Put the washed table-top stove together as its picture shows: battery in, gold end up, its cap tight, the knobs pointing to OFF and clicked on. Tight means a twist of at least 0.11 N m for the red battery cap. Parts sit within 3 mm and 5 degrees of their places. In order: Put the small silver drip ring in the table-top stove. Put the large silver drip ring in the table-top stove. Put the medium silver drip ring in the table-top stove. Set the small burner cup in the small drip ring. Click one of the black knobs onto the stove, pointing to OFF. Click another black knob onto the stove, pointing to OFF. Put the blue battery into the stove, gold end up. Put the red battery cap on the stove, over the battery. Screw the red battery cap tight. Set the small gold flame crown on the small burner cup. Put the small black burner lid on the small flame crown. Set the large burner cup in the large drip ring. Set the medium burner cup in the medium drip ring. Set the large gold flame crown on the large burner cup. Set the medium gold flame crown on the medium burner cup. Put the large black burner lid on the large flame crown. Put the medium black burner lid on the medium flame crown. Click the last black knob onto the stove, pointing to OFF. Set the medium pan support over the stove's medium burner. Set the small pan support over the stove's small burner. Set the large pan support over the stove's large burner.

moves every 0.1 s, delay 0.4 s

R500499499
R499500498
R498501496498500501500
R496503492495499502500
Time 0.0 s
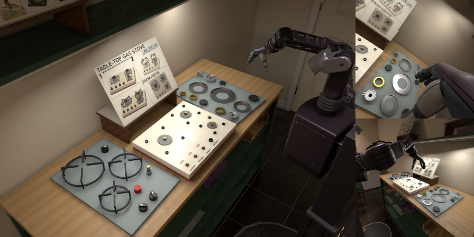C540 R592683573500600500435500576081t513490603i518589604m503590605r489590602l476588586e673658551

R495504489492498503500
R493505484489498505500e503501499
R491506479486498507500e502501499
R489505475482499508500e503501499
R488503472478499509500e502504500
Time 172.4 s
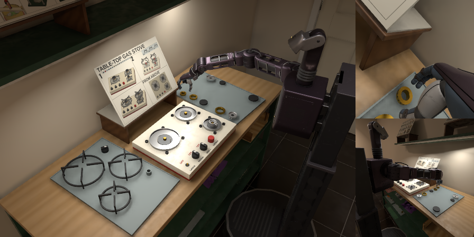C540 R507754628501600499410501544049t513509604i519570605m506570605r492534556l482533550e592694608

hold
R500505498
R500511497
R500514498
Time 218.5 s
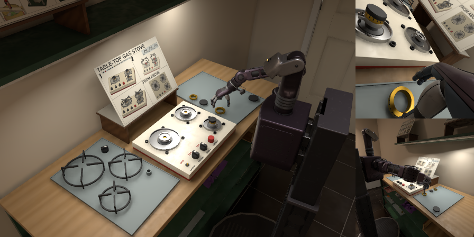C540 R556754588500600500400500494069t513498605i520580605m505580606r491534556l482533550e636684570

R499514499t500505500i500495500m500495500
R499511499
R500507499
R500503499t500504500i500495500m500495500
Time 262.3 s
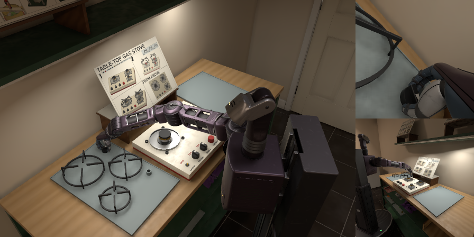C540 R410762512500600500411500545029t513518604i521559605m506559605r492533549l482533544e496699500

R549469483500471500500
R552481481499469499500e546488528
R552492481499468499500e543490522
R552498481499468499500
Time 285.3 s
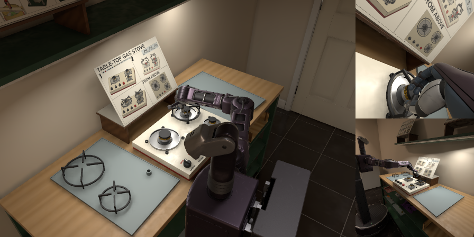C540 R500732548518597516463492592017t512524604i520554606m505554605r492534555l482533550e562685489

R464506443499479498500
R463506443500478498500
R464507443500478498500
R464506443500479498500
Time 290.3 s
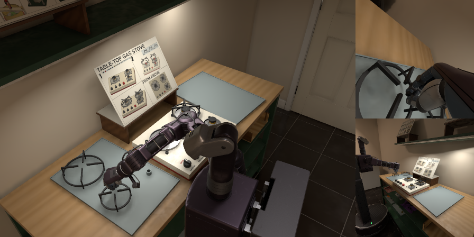C540 R434749444493596525402497481000t512532604i520544606m506545605r491534548l482534544e509699484

R501492499
R502488500
R504485502
R510484508
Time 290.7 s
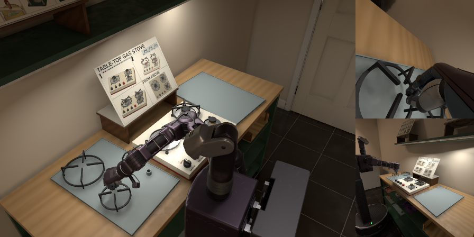C540 R434749445493597525402497481000t512532604i520544606m506545605r491535547l482535543e509699484

R516485515
R523486522e531485512
R528488526499501500500
R530489528
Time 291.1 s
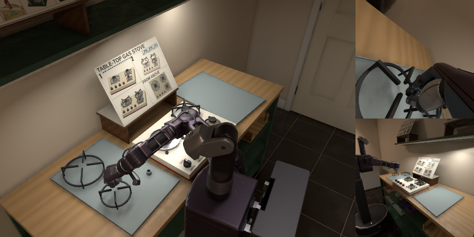C540 R434745445493596525402497481000t512532604i520544606m506545605r492535547l482535543e510697485

R530489528
R530489529
R530489529499501500500
R530489528
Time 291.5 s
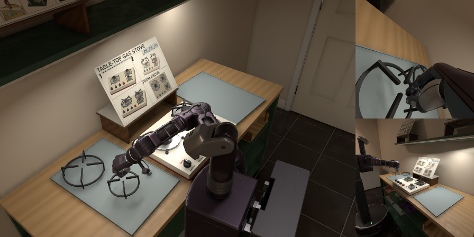C540 R444739455492597525402497482000t512532604i520544606m506545605r492535547l482535543e523691490

R529489528
R529489528
R529489529500501499500
R529490528499501500500
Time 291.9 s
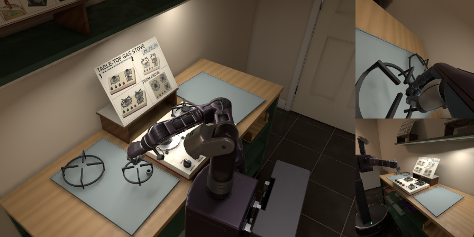C540 R457735468492597524402496483000t512532604i520544606m506545605r492535547l482535543e543688492

R529489529499501500500
R529489529
R529489529
R529490528500501500500
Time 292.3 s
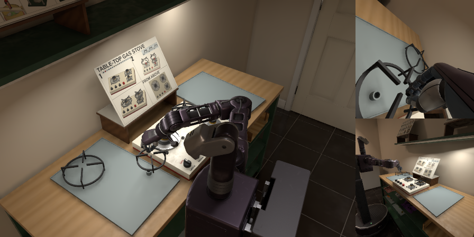C540 R470730481493597523401496484000t512532604i520544606m506545605r492535547l482535543e561684489

R529491528499501500500e522499489
R530493529e519502489
R530496530
R530498530500501499500
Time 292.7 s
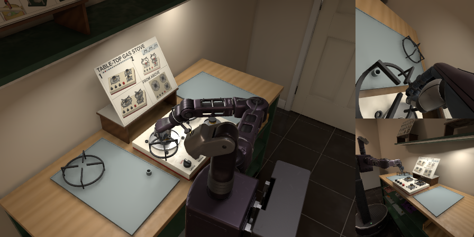C540 R483726494492597523401496484000t512532604i520544606m506545605r492535547l482535543e575682484

R530499529
R529499529500501500500
R529499530499501500500
R530499530
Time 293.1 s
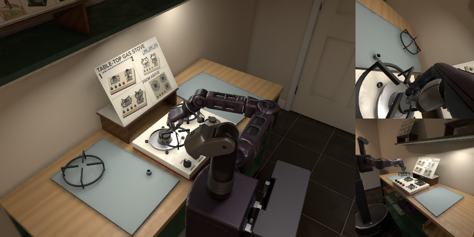C540 R496723508492597522401495485000t512532604i520544606m506545605r492535547l482535543e583682478

R530499529500501500500
R529498529500501500500
R529498529
R529499529499501499500
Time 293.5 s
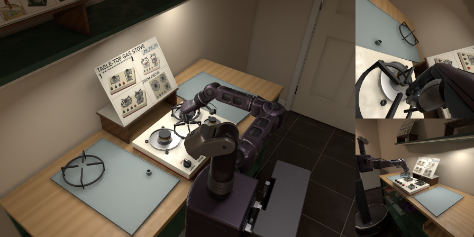C540 R509723521492598521401495487000t512532604i520544606m506545605r492535547l482535543e587682476

R530500529
R529500529500501500500
R528500529500501500500
R522504522
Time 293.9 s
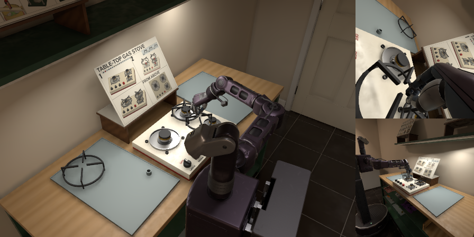C540 R523723535492598520401494488000t512532604i520544606m506545605r492535547l482535543e586682477

R514510514
R507516507
R502520502
R500517499
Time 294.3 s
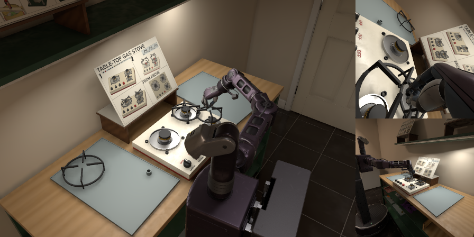C540 R536723548492598519401494489000t512532604i520544606m506545605r492535547l482535543e579682481

R500511499
R500504498
R499500498
hold
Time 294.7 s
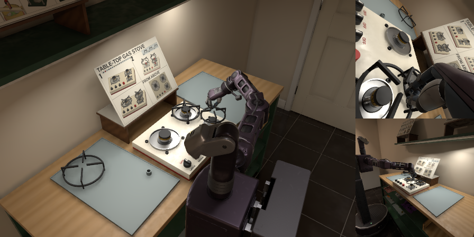C540 R540730553492598519401494489000t512532604i520544606m506545605r492535547l482535543e574683484

hold
hold
hold
hold
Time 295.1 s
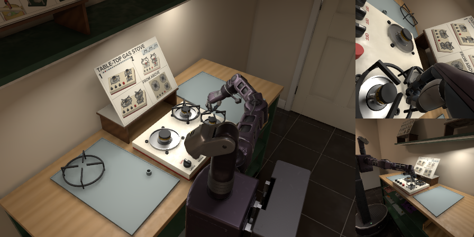C540 R540734553492598520401494489000t512532604i520544606m506545605r492535547l482535543e574684484

R498498497
hold
hold
hold
